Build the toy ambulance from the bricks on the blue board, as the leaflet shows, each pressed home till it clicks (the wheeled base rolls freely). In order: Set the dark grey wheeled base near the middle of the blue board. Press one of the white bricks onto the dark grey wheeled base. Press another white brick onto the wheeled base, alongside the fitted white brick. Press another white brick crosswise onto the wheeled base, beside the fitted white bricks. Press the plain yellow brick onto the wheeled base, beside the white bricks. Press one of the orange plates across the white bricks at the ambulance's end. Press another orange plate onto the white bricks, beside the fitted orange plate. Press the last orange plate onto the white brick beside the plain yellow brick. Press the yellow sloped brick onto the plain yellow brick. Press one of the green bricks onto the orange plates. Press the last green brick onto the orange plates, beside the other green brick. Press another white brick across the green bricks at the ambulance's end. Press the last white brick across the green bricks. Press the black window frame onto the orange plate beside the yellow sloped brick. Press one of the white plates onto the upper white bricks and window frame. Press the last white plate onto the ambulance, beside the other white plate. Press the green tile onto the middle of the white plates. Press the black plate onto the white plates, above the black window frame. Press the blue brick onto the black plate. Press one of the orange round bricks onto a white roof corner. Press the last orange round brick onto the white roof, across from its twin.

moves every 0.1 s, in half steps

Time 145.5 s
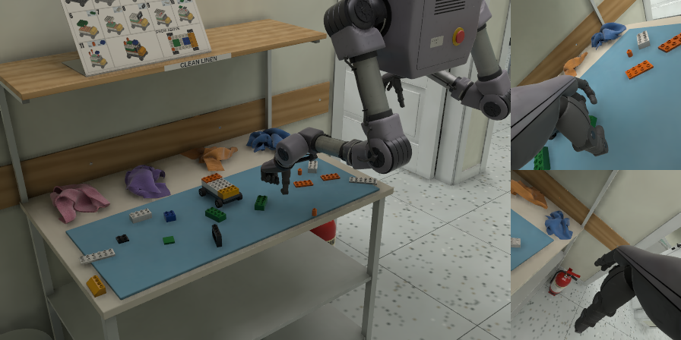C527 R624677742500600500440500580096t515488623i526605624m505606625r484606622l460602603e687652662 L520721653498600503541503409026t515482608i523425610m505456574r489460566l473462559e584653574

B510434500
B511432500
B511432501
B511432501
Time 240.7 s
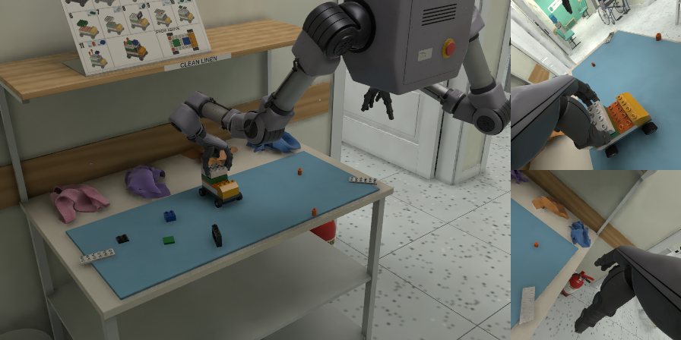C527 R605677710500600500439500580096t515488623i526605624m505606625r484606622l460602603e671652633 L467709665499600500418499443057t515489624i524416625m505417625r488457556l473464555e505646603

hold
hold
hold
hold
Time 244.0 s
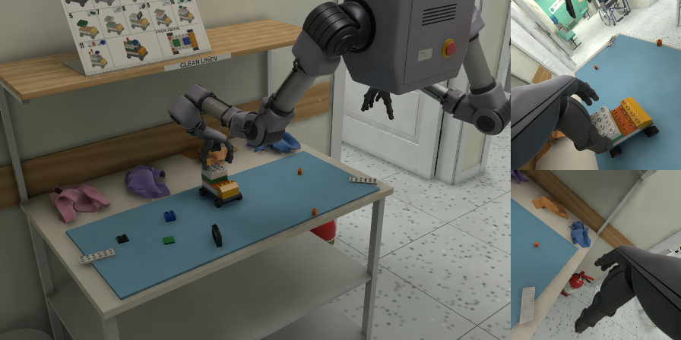C527 R605677710500600500439500580096t515488623i526605624m505606625r484606622l460602603e671652633 L467703665499600500418500443074t515498624i525409625m505409625r489460565l473463559e505647602

hold
hold
Lt499501501i500498501m500505499
Lt500506500i501494501m500525491
Lt500511500i501490501m500540473
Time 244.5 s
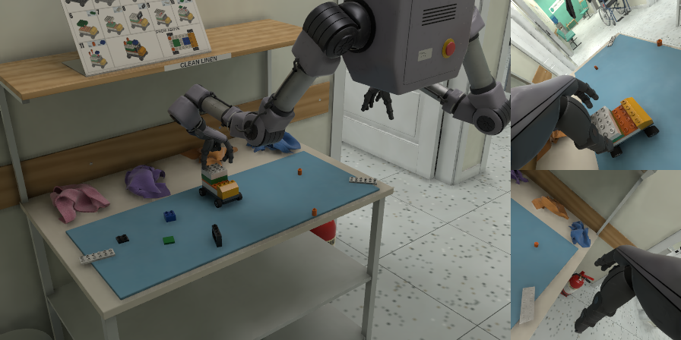C527 R605677710500600500439500580096t515488623i526605624m505606625r484606622l460602603e671652633 L467703666499600501418500443072t515501625i525404626m505426620r489460566l473463559e505647602

Lt500512499i501490499m500538457
Lt500509499i501493499m500522465
Lt500504499
Lm500502493
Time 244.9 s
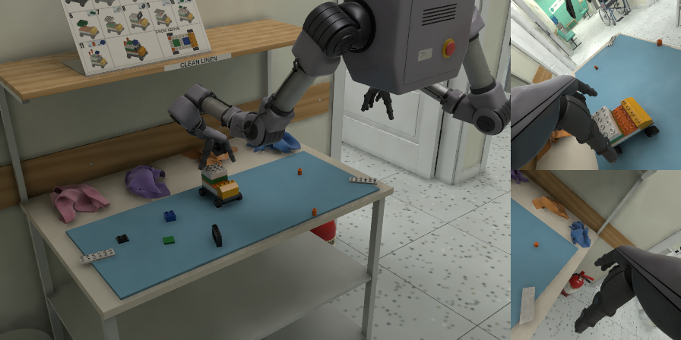C527 R605677710500600500439500580096t515488623i526605624m505606625r484606622l460602603e671652633 L467703666499600501418500443071t515512623i526396625m505456580r489460566l473463559e505647602

Lm500501494
L498500498t500496501i500502500m500500495
L498496489500494500500t500495502i499505501
L498490477500486500500t500492501i500505500
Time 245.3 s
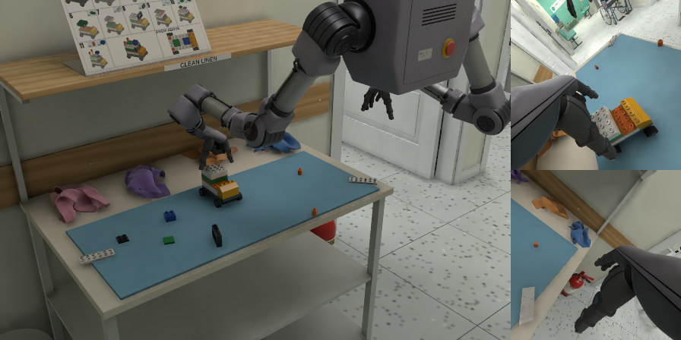C527 R605677710500600500439500580096t515488623i526605624m505606625r484606622l460602603e671652633 L467702665499600501419500441066t515509624i525401626m505457574r489460566l473463559e505647601

L499490461500478500500i500501499
L501494447500472500500t500496500
L499498439500466500500i500496498
L498502433500462500500
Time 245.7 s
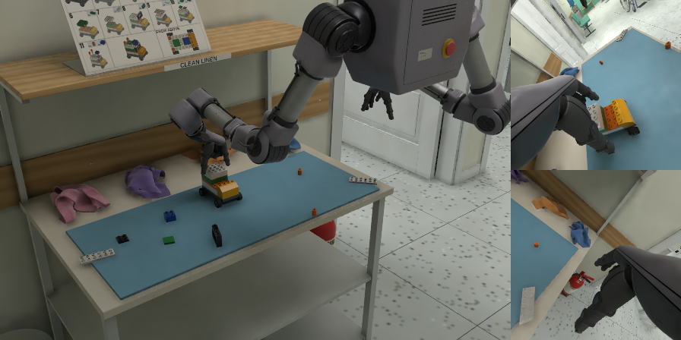C527 R605677710500600500439500580096t515488623i526605624m505606625r484606622l460602603e672652633 L466701655498600500432499427057t515503625i525406628m505457574r489460566l473463559e507653586

L498504431500462498500t500500499
L498506431500462498500t500498500i501496499
L498506431502462500500t500485502i499509501m500500498r500500498l500499498
L498508431502464500500t500499500i501494498m500500501r500500501l500499500
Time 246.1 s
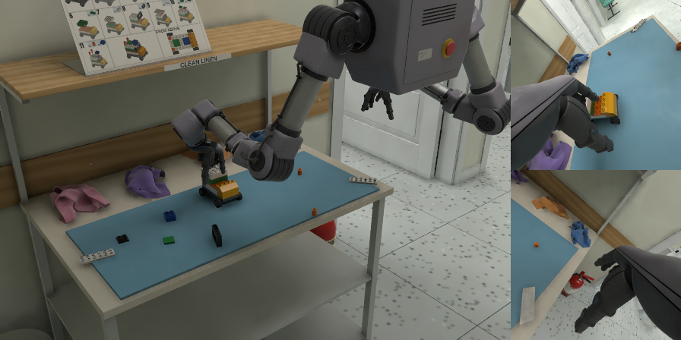C527 R605677710500600500439500580096t515488623i526605624m505606625r484606622l460602603e672652633 L466702639498600500457499410047t515496626i524412629m505456573r489460565l473462558e509654564

L498510431500464498500t500503499i501494497m500500501r500500501l500500501
L498510431500462498500i501489497m500500501r500500501
L498510433500462500500
L498512431500462500500i500502499
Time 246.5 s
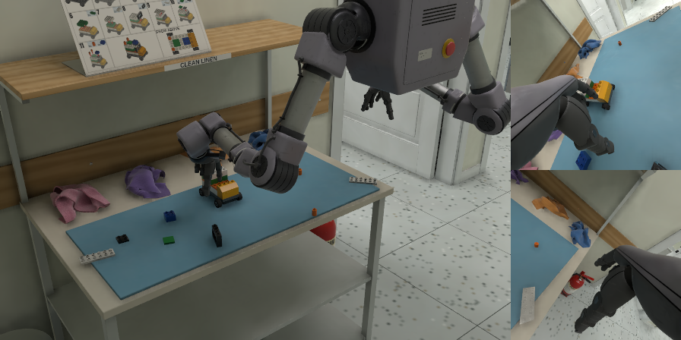C527 R605677710500600500439500580096t515488623i526605624m505606625r484606622l460602603e672652633 L465704625499600500483499402058t515502624i525402626m505457574r489460566l473462560e510650543

L498514431500462500500t500488501i499511501m500500499r500500499l500500499
L498514433502464500500t500500501i500501500m500500499r500500499
L498514433502464500500t500499500i500502500r500499500
L498516431500462500500t500506499i500496499m500500501r500500501
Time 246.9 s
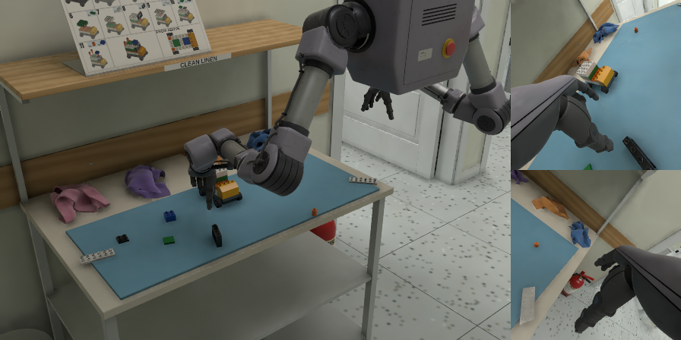C527 R605677710500600500439500580096t515488623i526605624m505606625r484606622l460602603e672652633 L465706613500600500506500400053t515499625i525407626m505456574r489460565l473462559e512641525

L498520433500462500500m500500501l500500501
L497522435500464500500
L498522441500468500500
L499522451500474500500
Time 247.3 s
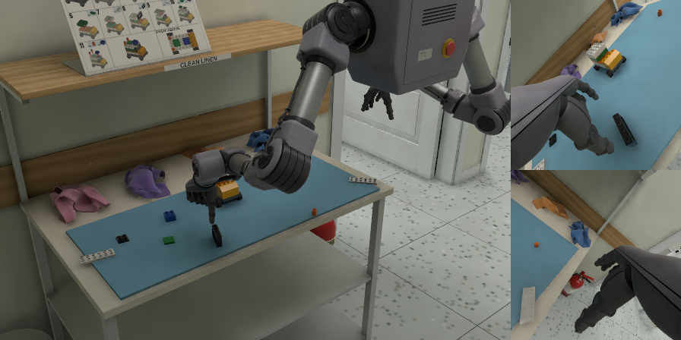C527 R605677710500600500439500580096t515488623i526605624m505606625r484606622l460602603e672652633 L464710600500600500531500405056t515502624i525405625m505457574r489460566l473462560e515634514

L500524465500480500500
L500524478500488500500
L500516490
L499506496500498502500
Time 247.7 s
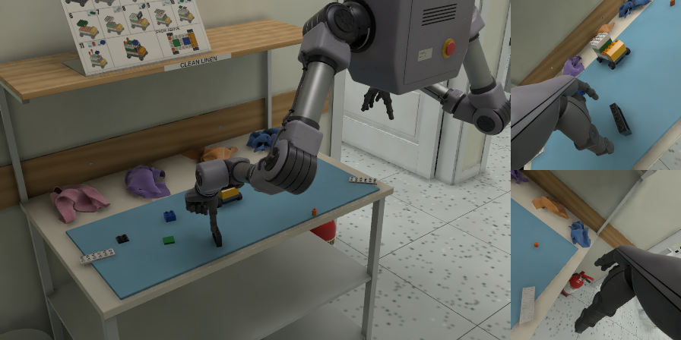C527 R605677710500600500439500580096t515488623i526605624m505606625r484606622l460602603e671652633 L464714594500600500540500408056t515502624i525405625m505457574r489460566l473462560e518633513

hold
hold
L511508506
L520516512
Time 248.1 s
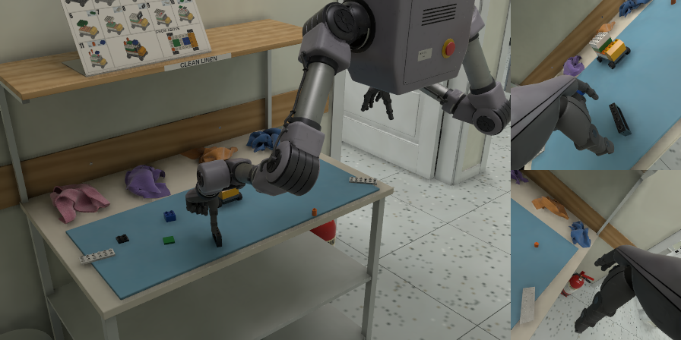C527 R605677710500600500439500580096t515488623i526605624m505606625r484606622l460602603e671652633 L465715595500600500540500409056t515502624i525405625m505457574r489460566l473462560e519634513

L526526513
L520532512
L513536508
L507534505
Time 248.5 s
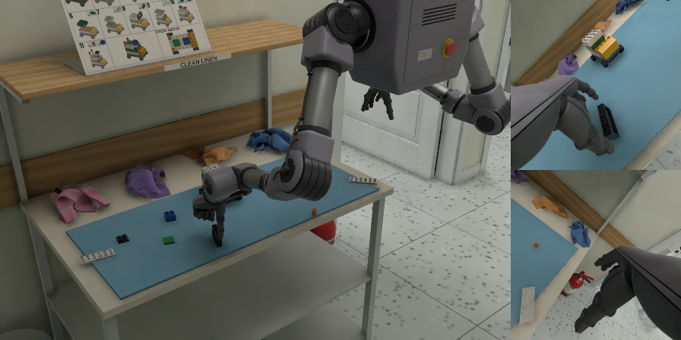C527 R605677710500600500439500580096t515488623i526605624m505606625r484606622l460602603e671652633 L469722597500600500540500408056t515502624i525405625m505457574r489460566l473462560e527641518

L504528501
L500522498
L500512500
hold
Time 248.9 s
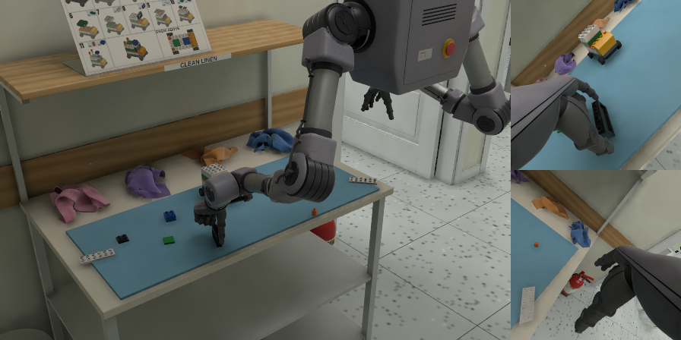C527 R605677710500600500439500580096t515488623i526605624m505606625r484606622l460602603e671652633 L469726597500600500540500408056t515502624i525405625m505457574r489460566l473462560e529644520

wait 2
Lt500495500i500504500
L498500500t500492500i499508500
Lt500489500i499511500
Lt500489500i499511500
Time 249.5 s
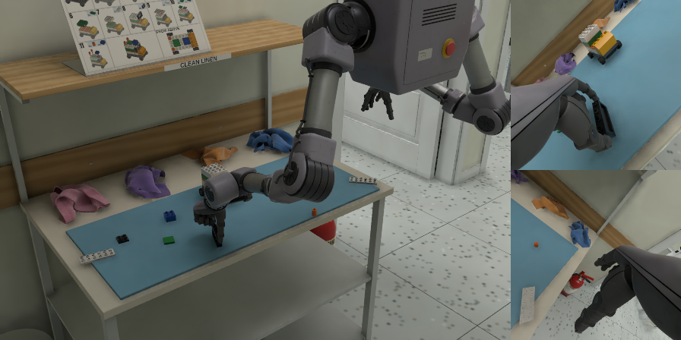C527 R605677710500600500439500580096t515488623i526605624m505606625r484606622l460602603e671652633 L469726597499600500540500408043t515493624i524415625m505457574r489460566l473462560e528644521

Lt500496500i500504500r500500499
L500496500t501484499i499515499m500500498r500500498l500500498
L502482500t502471496i498528495m500500497r500500497
L503462505500502500500t503462492i497536491m500500497r500500497l500500497
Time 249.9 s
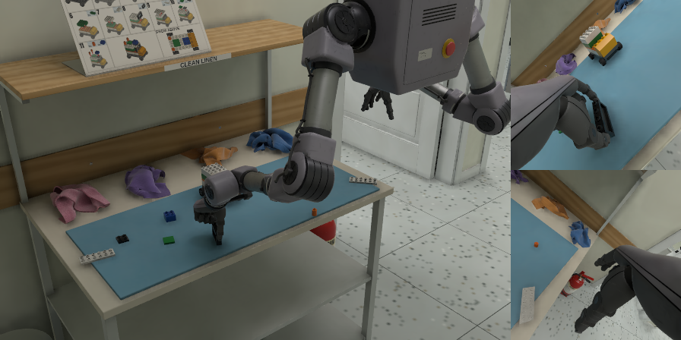C527 R605677710500600500439500580096t515488623i526605624m505606625r484606622l460602603e671652633 L469723597499600500540500408038t513490624i524418626m505456572r489460564l473462558e528643520

L501438518500510500500m500500497r500500497
L500422536500520500500t506462491i497537489m500500497r500500497l500500498
L500422555500530500500m500500497r500500497l500500498
L501436563500536500500m500500497r500500497l500500498
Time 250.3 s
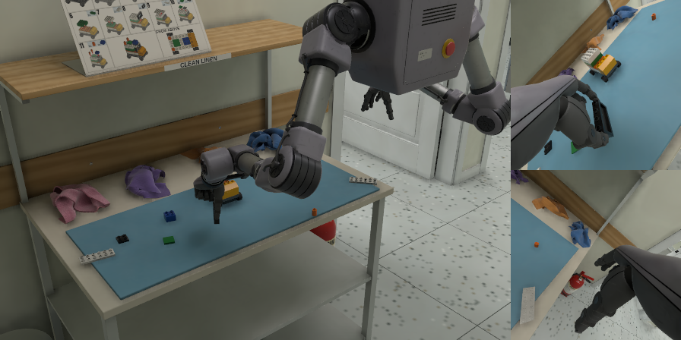C527 R605677710500600500439500580096t515488623i526605624m505606625r484606622l460602603e671652633 L470709605499600500525500403037t512488624i524418626m505456569r489460560l473462556e521639517

L504450570500540498500t507464491i497536490m500500497r500499497l500500498
L502460571500540498500t507467493i497533492m500500497r500499497l500499498
L502468571500540498500t507471494i497530493m500500497l500499498
L502474571500540500500t507473495i498528494m500500497r500499498l500499498
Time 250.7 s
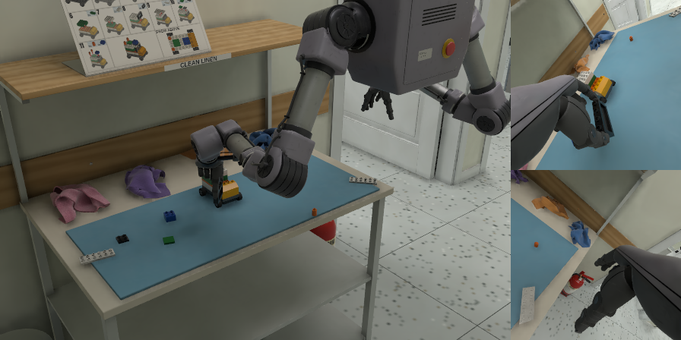C527 R605677710501600500439500580096t515488623i526605624m505606625r484606622l460602603e671652633 L470701620499600500497500400037t514489624i524418626m505456565r488459557l473461553e514644527

L500480569500540500500t506475496i498526495m500499498l500499498
L500482569500540500500t505476497i498524496r500499499
L500486571500540500500m500499499r500499499l500499499
L502488571498540500500t503475496i498525495l500499499
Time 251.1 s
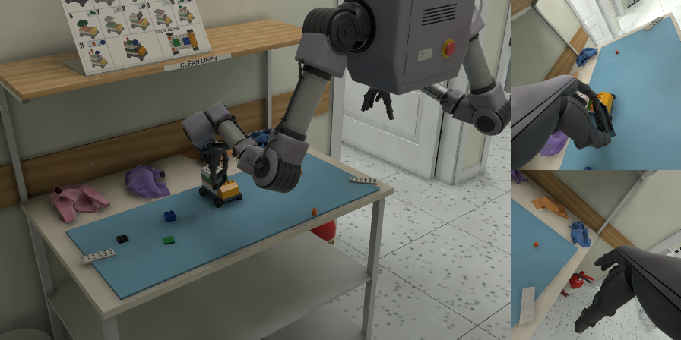C527 R605677710501600500439500580096t515488623i526605624m505606625r484606622l460602603e671652633 L470698634499600501469500405038t515490625i524418626m505455563r488458556l472460551e512652547

L502490571498540500500t503470495i497529494r500499500
L502492569500540500500t504464492i497534491
L500496569500538500500t505462491i497537490
L500500567498538500500
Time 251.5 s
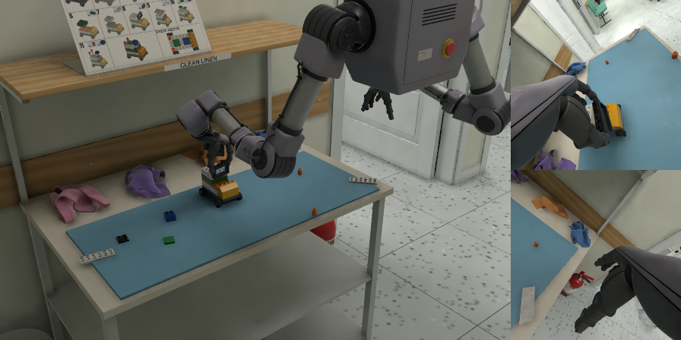C527 R605677710501600500439500580096t515488623i526605624m505606625r484606622l460602603e671652633 L471696648499600501443500418038t514489624i524418626m505455563r488457556l472460551e510656570

L501504561498534500500
L501508551500528500500t506464492i497535491
L502512535500520500500t505466493i497534492
L502512525500514500500t505469494i497531493
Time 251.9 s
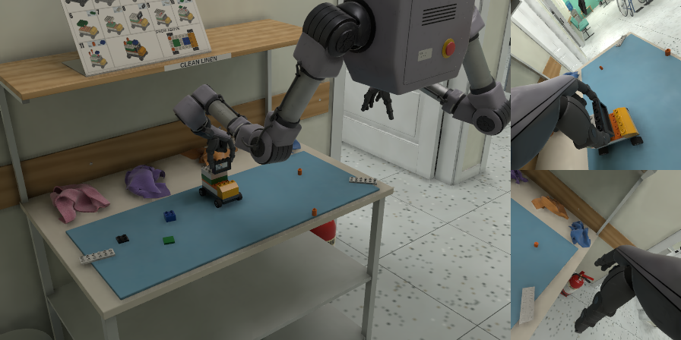C527 R605677710500600500439500580096t515488623i526605624m505606625r484606622l460602603e671652633 L471698658500600500429500430038t514489624i524418626m505455563r488457556l472460551e509653587

L500508512t505471495i497529494
L499504504t505472495i497528494
Lt505473496i497527495
hold
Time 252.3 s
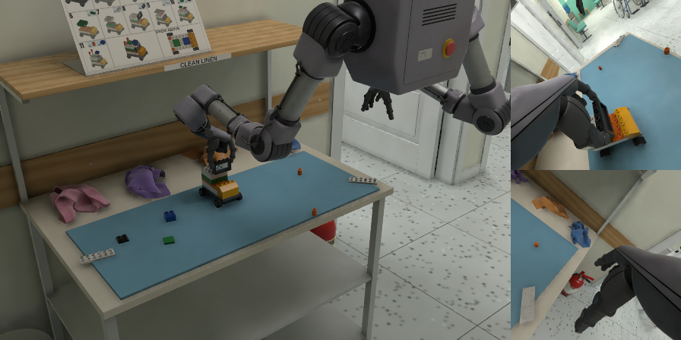C527 R605677710500600500439500580096t515488623i526605624m505606625r484606622l460602603e671652633 L471699659500600500427500431038t515489624i524418626m505455563r488457556l472460551e509653590

hold
L502506498498498500500t504470495i497529494
L502514498496498497500t504467493i497532492
L502526498t505464492i497535491
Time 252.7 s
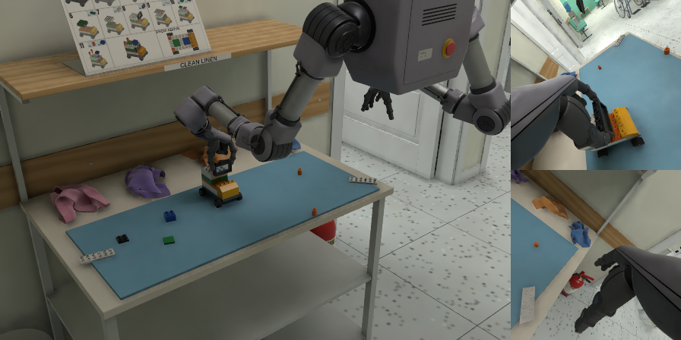C527 R605677710500600500439500580096t515488623i526605624m505606625r484606622l460602603e671652633 L471701659501600499428500430038t514489624i524418626m505455563r488457556l472460551e510653590

L500534500t505463491i497536490
L500540500500498500500
L502536500t506464492
L502526498t506466492i497534491
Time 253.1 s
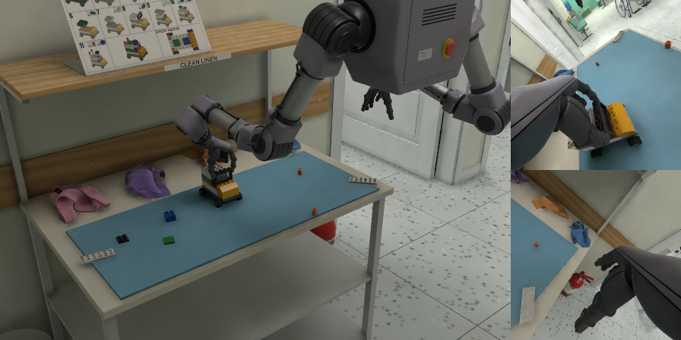C527 R605677710500600500439500580096t515488623i526605624m505606625r484606622l460602603e671652633 L471708659501600499429500430038t514489624i524418626m505455563r488457556l472460551e510653591

L503514496t506468493i497532492
Lt505470494i497530493
L500504500t505472495i497528494
L500504500t505474496i498526495
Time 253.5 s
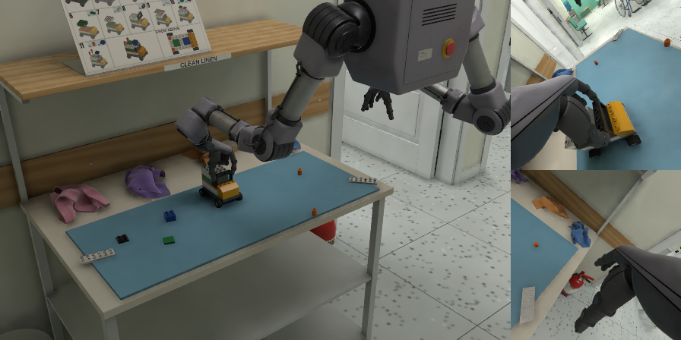C527 R605677710500600500439500580096t515488623i526605624m505606625r484606622l460602603e671652633 L472710658501600499429500430038t515489624i524418626m505455563r488457556l472460551e510653591

L500506500
Lt504475496i498525495
Lt503473496i497526495
Lt503469494i497530493
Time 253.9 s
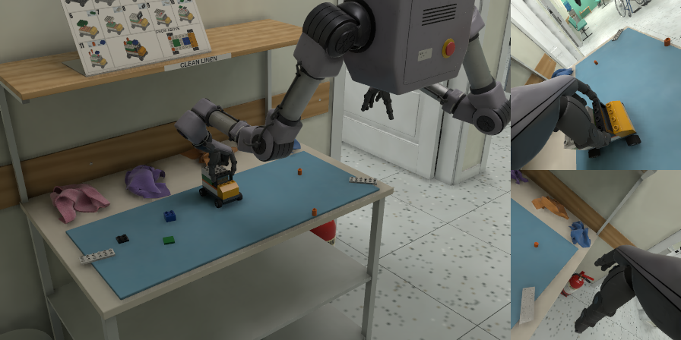C527 R605677710500600500439500580096t515488623i526605624m505606625r484606622l460602603e671652633 L472710658501600499429500430038t515490624i524418626m505455563r488457556l472460551e510653591

Lt504466493i497533492
Lt505464492i497535491
L500498500
L500494500t505465492i497534491
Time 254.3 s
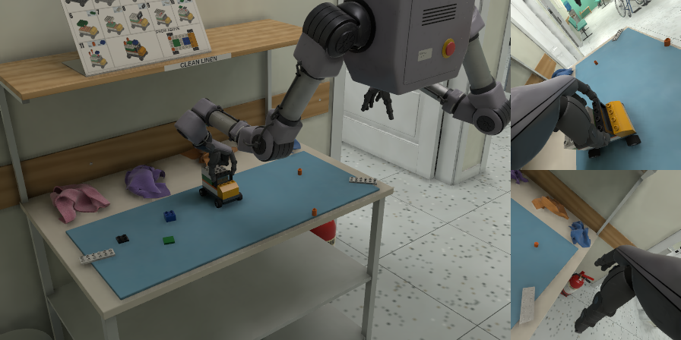C527 R605677710500600500439500580096t515488623i526605624m505606625r484606622l460602603e671652633 L472710658501600499429500430038t515489624i524418626m505455563r488457556l472460551e510653591

L502496498502504502500
L504498499501506504500t505467493i497533492
Lt505468494i497532493
L502502500t505470494i497530493
